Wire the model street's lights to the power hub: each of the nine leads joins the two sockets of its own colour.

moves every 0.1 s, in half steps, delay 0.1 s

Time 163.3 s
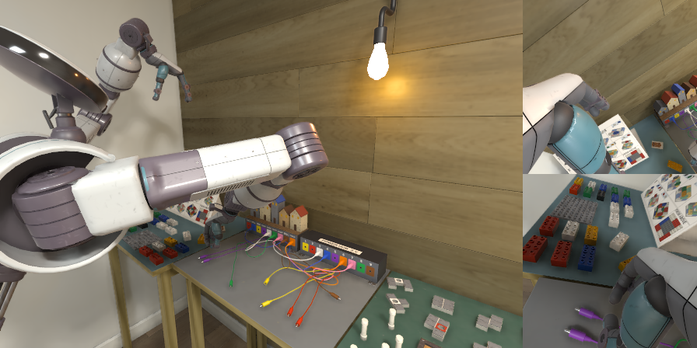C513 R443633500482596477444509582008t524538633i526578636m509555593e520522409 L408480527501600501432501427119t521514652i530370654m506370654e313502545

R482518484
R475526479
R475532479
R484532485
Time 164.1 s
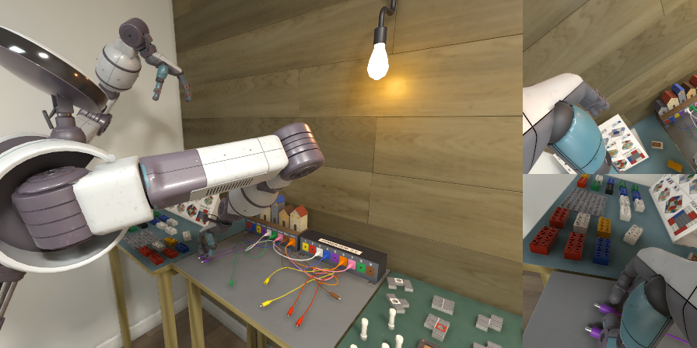C513 R437642495482596477444509582007t524539633i526578636m509555593e519523413 L408480527501600501432501427119t521514652i530370654m506370654e313502545

hold
hold
hold
Rt500501501i500498500
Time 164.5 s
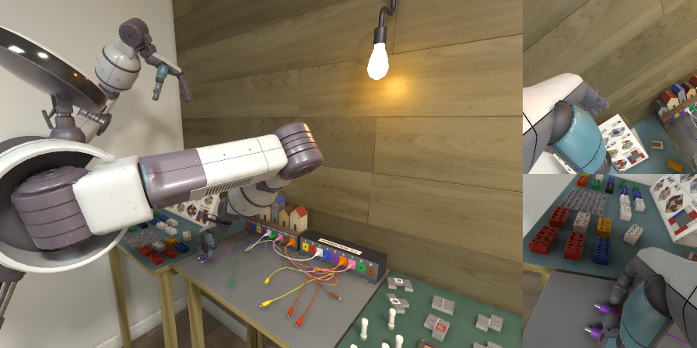C513 R437642495483596477444510582007t524539632i526578636m509555593e518522413 L408480527501600501432501427119t521514652i530370654m506370654e312502545

Rt499505501i500495500
hold
Rt499503501i500495500
Rt500502501i501495500
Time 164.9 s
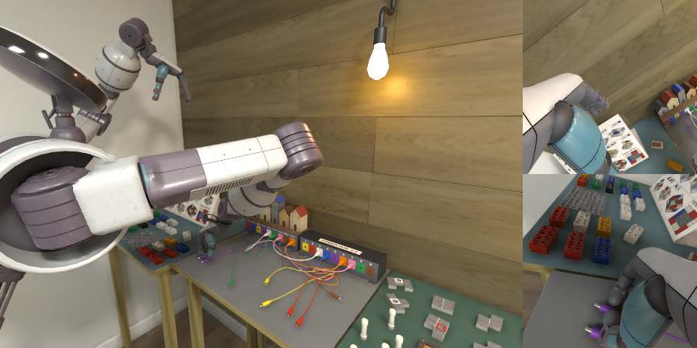C513 R437642495483596477444510582000t525544633i527574636m509555593e518522413 L408480527501600501432501427119t521514652i530370654m506370654e312502545

Rt500502501i501495500
Rt500503500i501495500
Rt499500499i500498499m500500499
Rt499502498i500498498m500500497
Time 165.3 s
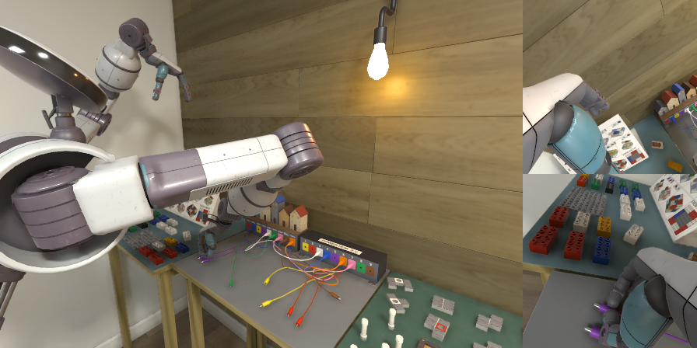C513 R437642495483596477444510582000t525545634i527570636m509555593e518522413 L408480527501600501432501427119t521514652i530370654m506370654e312502545

Rt500502498m500499496
Rt500505499i501495498m500500496
Rt500505499i501494498m500500496
hold
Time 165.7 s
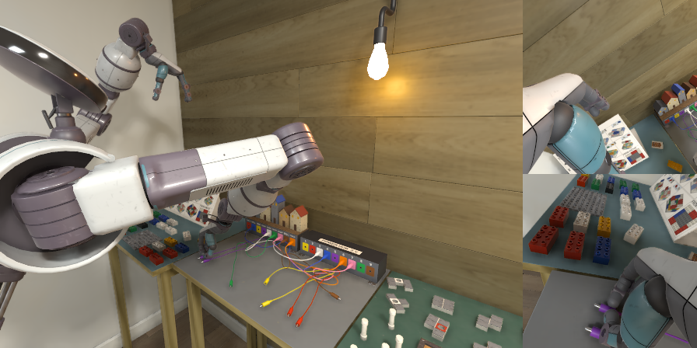C513 R437642495482596477444509582000t525545633i527570636m509554589e518523413 L408480527501600501432501427119t521514652i530370654m506370654e313502545

Rt500506497i501493496m500500496
R501500499t500507497m500500496
R501494499t500508497
R500482500i502492496m500500499
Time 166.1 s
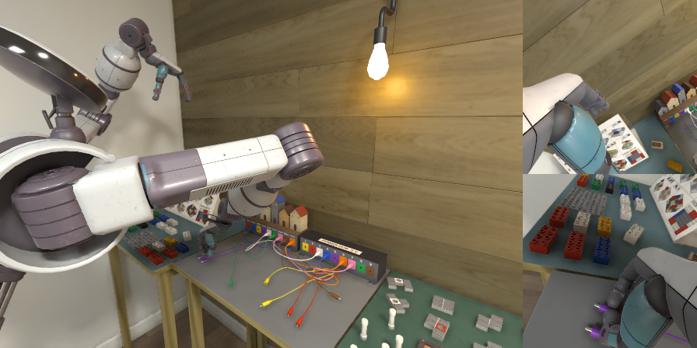C513 R437642495482596477444509582000t525545633i527570636m509555584e518522413 L408480527501600501432501427119t521514652i530370654m506370654e313502545

R501470501501496501500t501509496
R507458507504476502500t501507496m500501498
R517454512504450504500i501493496m500501497
R528458518504428507500t501508496i501492495
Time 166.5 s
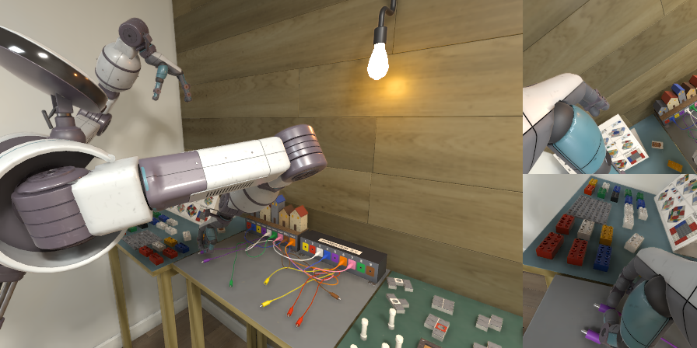C513 R438635496484596477435507576000t525545633i528570636m509555582e520523410 L408480527501600501432501427119t521514652i530370654m506370654e313502545

R535470522504418507500t500509496i501491495m500500498
R537482528503414509500t501511495i502489494m500500498
R539488530501414510500t501512494
R539494530498414510500i502488493
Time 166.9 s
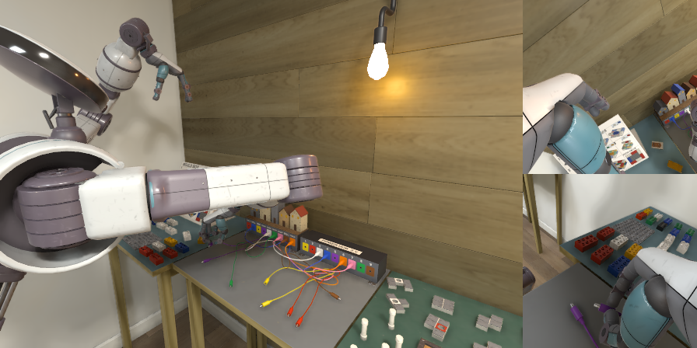C513 R447629501494596474402500522000t525545633i528570636m509556579e518542416 L408480527501600501432501427119t521514652i530370654m506370654e313502545

R540498528498412507500t501513494
R539500527498412507500t502513493i502487492m500500501
R541500527496412507500t502514493
R541502527494414505500i503486492e424500595
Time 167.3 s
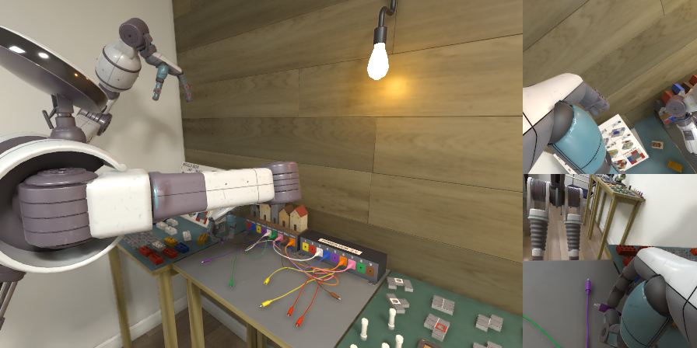C513 R455629505503596474405494469000t525545633i528570636m509556579e510547430 L408480527501600501432501427119t521514652i530370654m506370654e313501545

R540504526493412504500
R540502526491412503500
R539504524490412501500t503515491m500500499e425478572
R540504526492412500500e430460565
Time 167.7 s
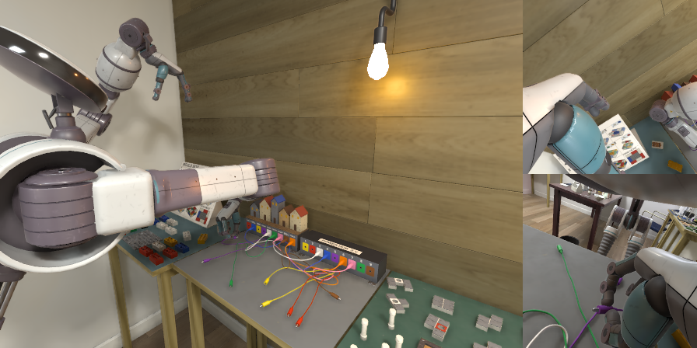C513 R464630510513596475440487421000t523546634i537566635m509556580e495547446 L408480527501600501432501427119t521514652i530370654m506370654e313501545

R542502524492412500500
R543502523492412497500t506514492i493489493
R546504523490414495500e475480517
R546506523492414494500t507514491i493488492e490488510
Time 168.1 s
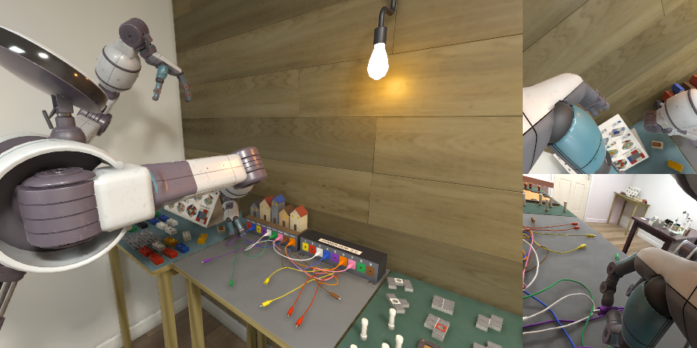C513 R473631515526595482497482402000t522546634i537566635m509556579e484541456 L408480527501600501432501427119t521514652i530370654m506370654e313502545

R545508521492412494500e506488497
R542506521493416493500t508515491e512474492
R540506520493422493500
R535506517495438494500
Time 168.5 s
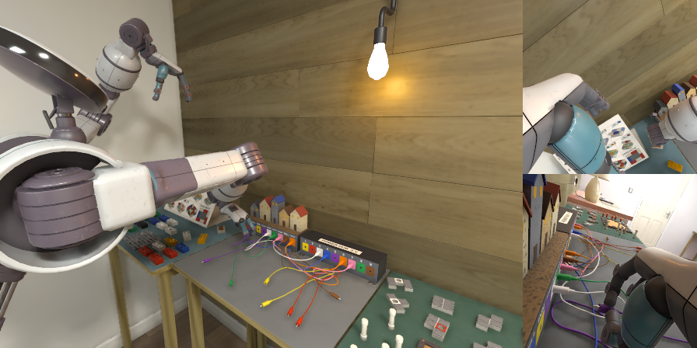C513 R482632520535593494551476417000t523545634i533568636m509556579e485538456 L408480527501600501432501427119t521514652i530370654m506370654e313502545

R529506514497454494500
R519504509500474497500
hold
Rt507515492i497488492
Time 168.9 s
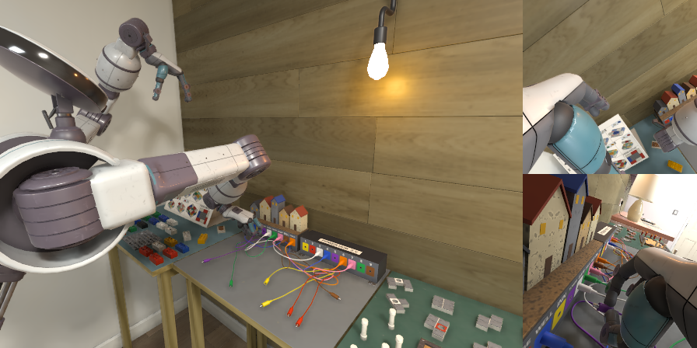C513 R487633523538593502571473435000t524545634i533568636m509556579e487532454 L408480527501600501432501427119t521514652i530370654m506370654e312502545

Rt505510495i497492495m500501499
Rt503507496i498494496
Ri501495497
Rt500508496
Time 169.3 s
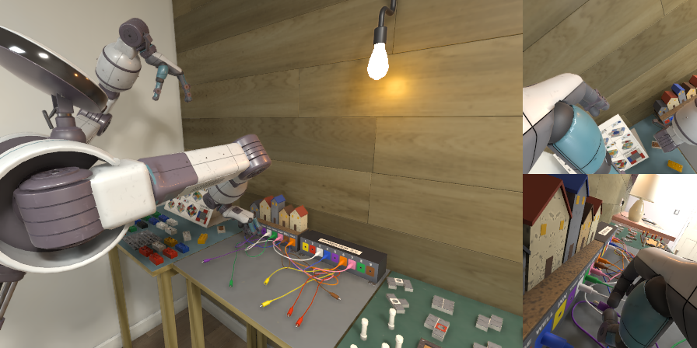C513 R487633523538593503571473435000t527545634i527569636m509556578e487532454 L408480527501600501432501427119t521514652i530370654m506370654e313502545

hold
R503502503
R512506513497498503500
R519510523493496504500
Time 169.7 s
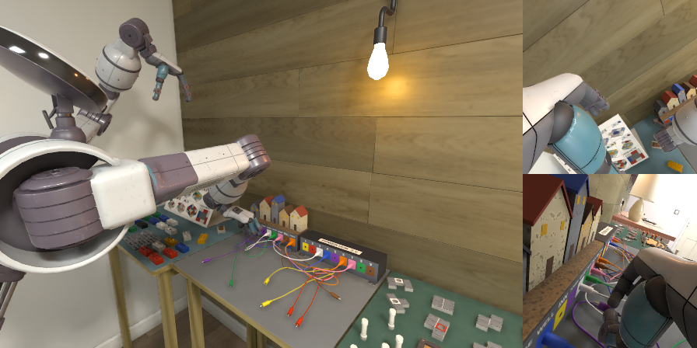C513 R488634524537593502572473436000t526545633i527569636m509557578e487532454 L408480527501600501432501427119t521514652i530370654m506370654e313502545

R523508528491496505500
R520504525494496505500i501494497m500499501
R514502515
hold
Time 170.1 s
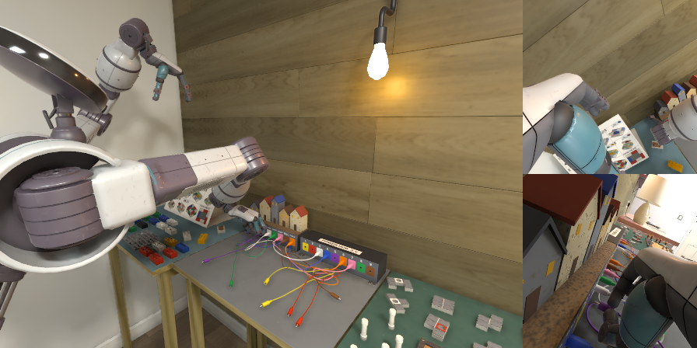C513 R492635528534594499574472439000t526545633i527569636m509556578e485534456 L408480527501600501432501427119t521514652i530370654m506370654e313502545

hold
hold
R501498501
R503498503499500501500
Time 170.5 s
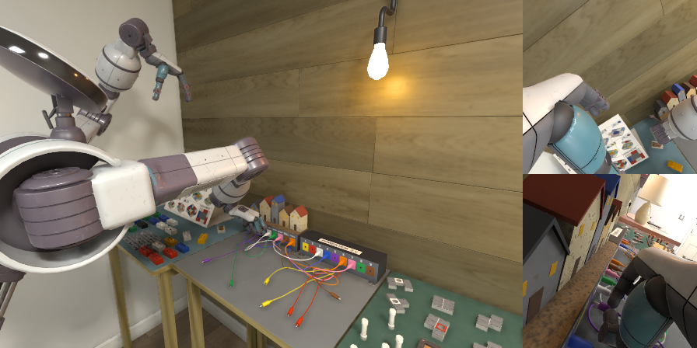C513 R492635529534594499574473439000t526545633i527569636m509556579e485534456 L408480527501600501432501427119t521514652i530370654m506370654e313502545

R504498504
R505500506
R505500506
R504500504
